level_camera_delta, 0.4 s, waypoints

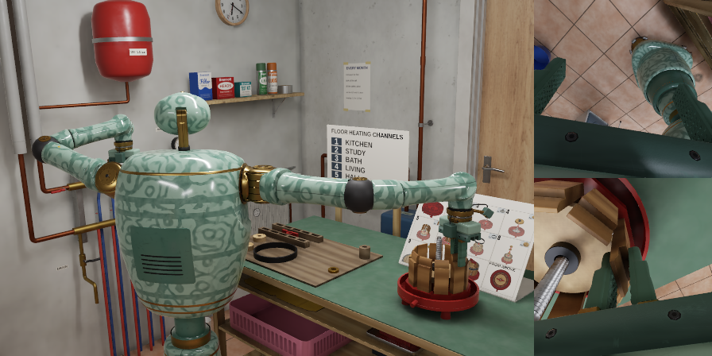R 516 556 1365, 1 100 -2, 41 -2 -91, 13. L -552 419 1942, 0 100 0, 97 0 -23, 110. Base. Camera 714, -1 21 98, 100 3 0

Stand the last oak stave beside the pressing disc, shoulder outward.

R501509499501501500487 L500500500 B500500499
